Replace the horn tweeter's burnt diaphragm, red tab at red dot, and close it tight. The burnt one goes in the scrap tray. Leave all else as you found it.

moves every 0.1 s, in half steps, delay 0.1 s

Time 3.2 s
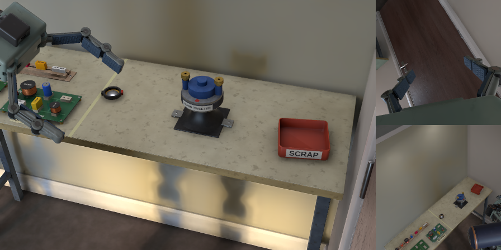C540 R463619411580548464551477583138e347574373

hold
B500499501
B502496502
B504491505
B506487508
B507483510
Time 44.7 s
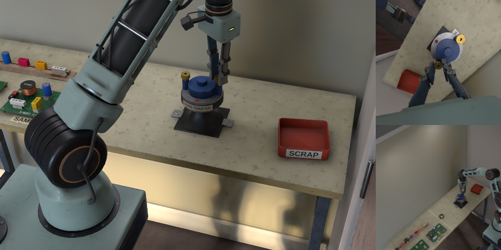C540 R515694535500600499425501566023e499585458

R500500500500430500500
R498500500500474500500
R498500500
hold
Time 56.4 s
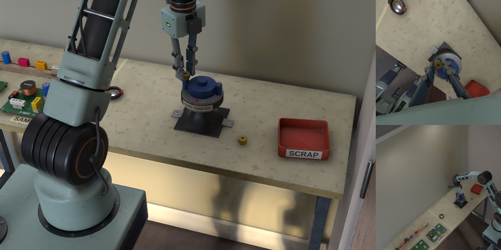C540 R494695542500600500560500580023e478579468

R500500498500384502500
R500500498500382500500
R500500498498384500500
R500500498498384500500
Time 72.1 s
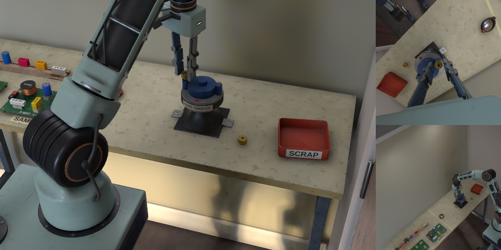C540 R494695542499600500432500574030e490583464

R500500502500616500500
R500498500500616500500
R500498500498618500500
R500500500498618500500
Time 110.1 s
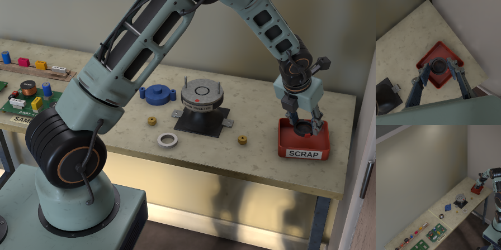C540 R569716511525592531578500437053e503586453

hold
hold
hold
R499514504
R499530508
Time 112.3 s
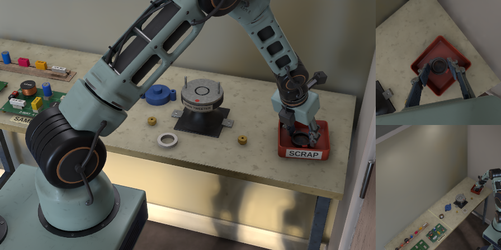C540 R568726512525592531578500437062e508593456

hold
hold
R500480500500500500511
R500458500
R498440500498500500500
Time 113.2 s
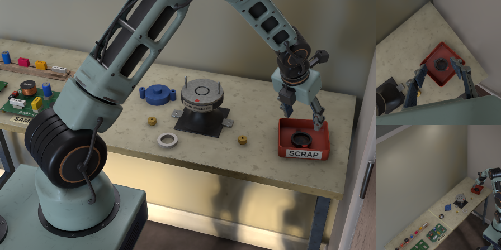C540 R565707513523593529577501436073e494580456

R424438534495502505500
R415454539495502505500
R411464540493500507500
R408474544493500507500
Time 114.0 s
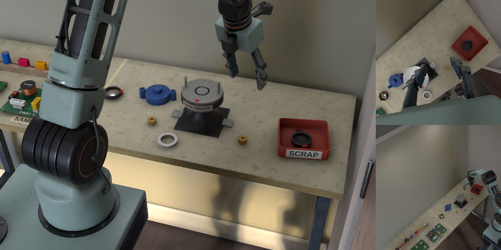C540 R527690530517597520576500435073e468571461

R404494543495500507500
R404498543493500507500
R404500543493500505500
R406500546495502505500
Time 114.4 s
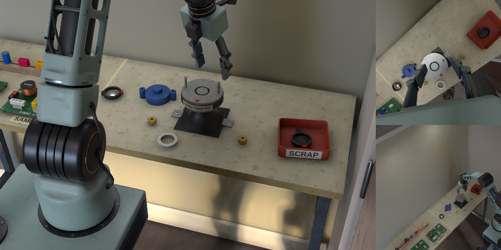C540 R506689539513598515576500435073e459572466

R404502543495502505500
R402504543495500507500
R404506543495500507500
R406508544495500505500
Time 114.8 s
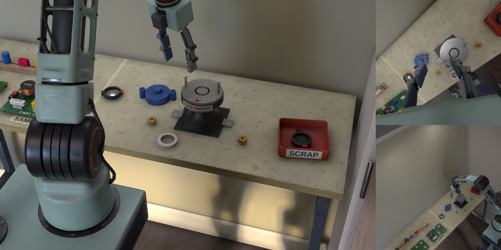C540 R485689549509599511575500434073e452575471

R406512544495500505500
R404516543495502505500
R406520542495502505500
R406526542495500505500
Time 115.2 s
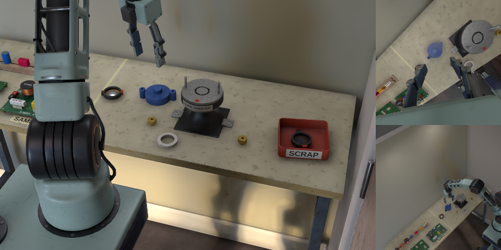C540 R464692558506600506574500433073e445581478

R411534540495500505500
R415548537495500507500
R426560533495500507500
R452576523495502505500
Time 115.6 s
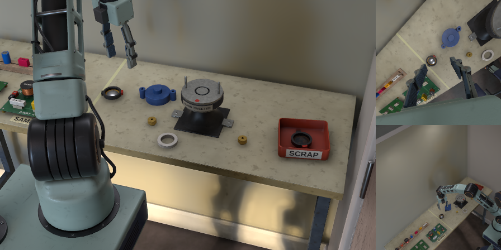C540 R445701566502600502574500433073e439592488

R473582514
R491568505500500502500
R498546502
R502522500
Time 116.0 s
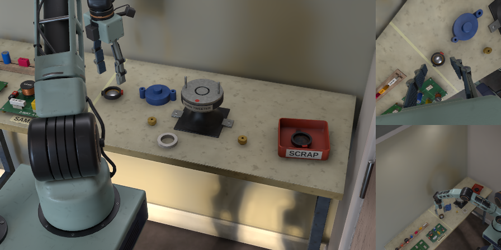C540 R440717568500600499574499432073e438601494

hold
hold
hold
R498512500500500500496
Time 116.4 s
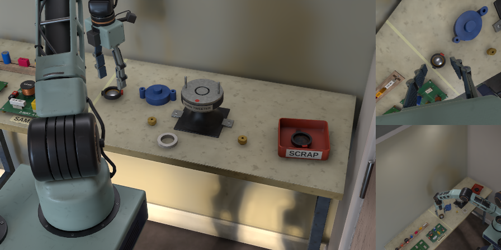C540 R440718568500600500574500432073e438601494

R494526499502502500500
R494534499
R496534499
R498528500
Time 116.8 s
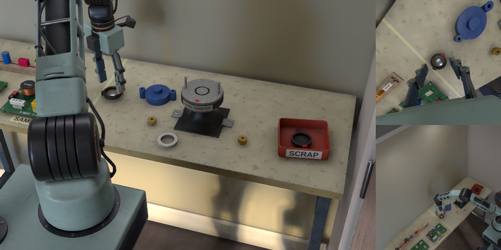C540 R439724568500600500573500432069e437604496

R500522500
R500512500
hold
hold
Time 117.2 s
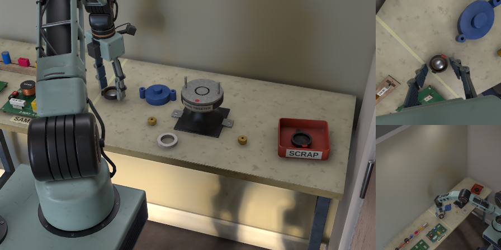C540 R439728568500600500573501432069e437606496

hold
R500500500500500500479
hold
hold
hold
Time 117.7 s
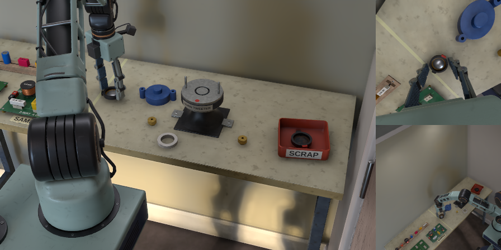C540 R439728568500600500573501432057e437606496

hold
hold
R500500500500500500493
R500500500500500500504
hold
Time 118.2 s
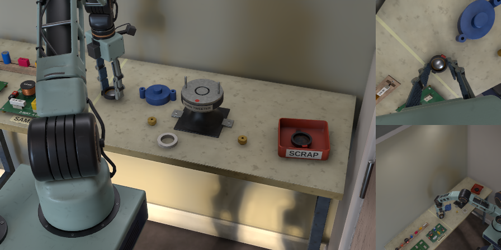C540 R439728568500600500573501432053e437606496

hold
hold
hold
R500486500
R500468500498504500500
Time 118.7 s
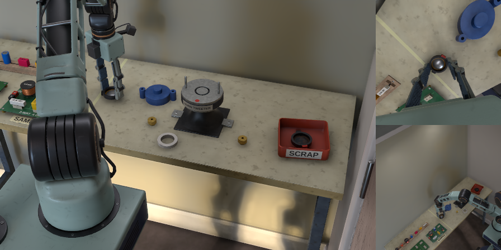C540 R439727568500600500573501432053e437605496

R502442500498520500500
R502420498500540500500
R507404495500552500500
R513400492500554500500
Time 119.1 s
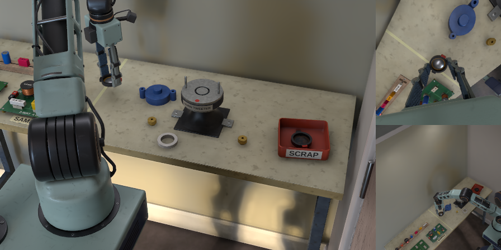C540 R439711568500600500553500415053e435597491

R524402490498556500500
R535412483498556502500
R554430476500554502500
R574450467500554500500e511466471
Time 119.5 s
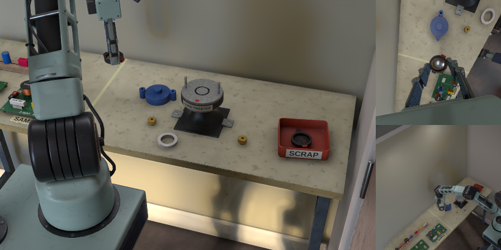C540 R447692564499600500514500401053e436587484

R587474461498556500500
R590492458498556500500
R594500456498556500500
R594500458500554500500
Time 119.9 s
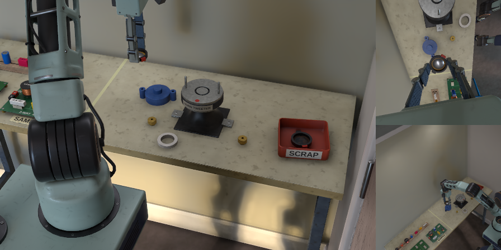C540 R467688555499600500472500404053e441582480

R592500458500556500500
R594500456498556498500
R594500456498554498500
R591502460498554500500
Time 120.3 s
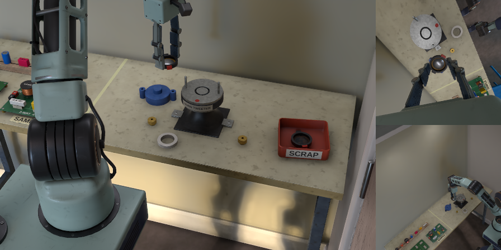C540 R485688547499600500439500421053e445581478

R589510460500554500500
R579522462500550498500
R552538476500540498500
R524550492498526498500
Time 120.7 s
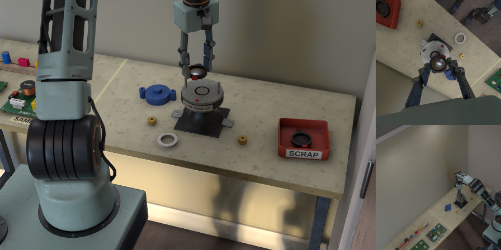C540 R503691539500600500413500450053e451582479

R505550497498512498500
R500538500
R500520500
hold
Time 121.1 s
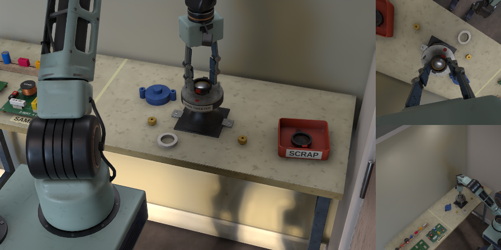C540 R505701539500600499409500458053e452586483

hold
hold
R500500500500496502500
R500504500500492502500
R502506500500492500500
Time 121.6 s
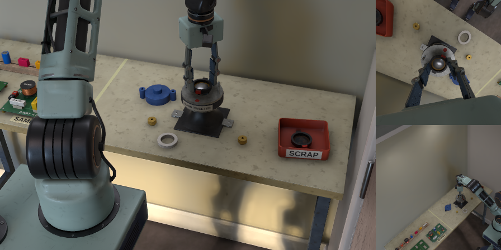C540 R505701539500600500410499456053e453587484

R500506500
R500508500500498500500
R500510500
R500510500
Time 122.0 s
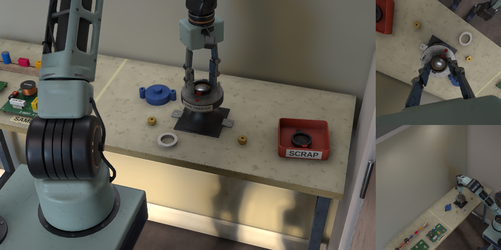C540 R505703538500600499412499453053e454587484

R500510500
R498508500
R500500500
hold
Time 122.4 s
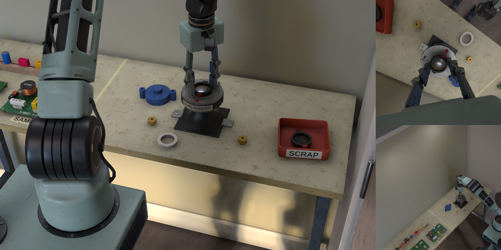C540 R505704539500600500412500453053e453587484

R500500500
hold
hold
hold
R498500500500500500513
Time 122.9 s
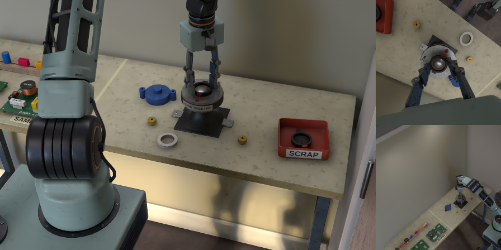C540 R505704539500600500412500453053e454587484

hold
hold
hold
hold
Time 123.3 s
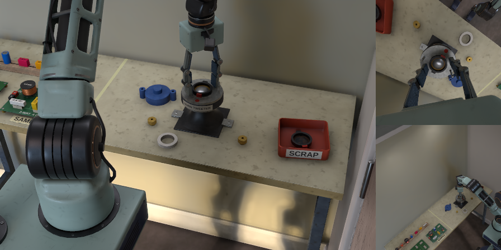C540 R505704538500600500412500453066e453587484

hold
R500478500500500500506
R500456500500498500500
R498442498502486498500
R493442491505470497500
